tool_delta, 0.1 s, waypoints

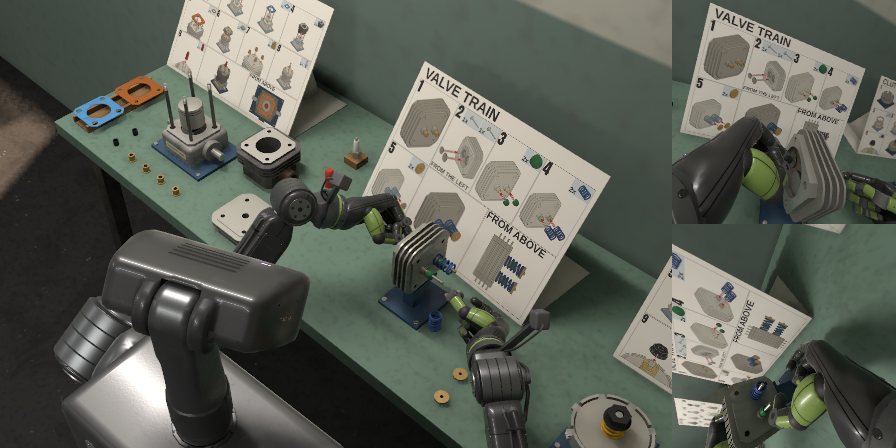R 208 1026 853, -48 1 88, 63 70 34, 22, tips 17 21 107, 17 73 107, 7 44 74, -10 40 66, -22 39 60. L 130 1011 955, 70 56 -44, -52 -1 -85, 0, tips 21 -44 80, 17 -48 124, 6 -44 74, -10 -40 66, -22 -39 60. Base. Camera 1127, 0 71 70, 100 0 0

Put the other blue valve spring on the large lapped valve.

R490502499492486492499t500499500i500499500m500500500r500500500l500500499 L500500500500499501500t500500500i500497500m500500500r500500500l500500501 B500500500
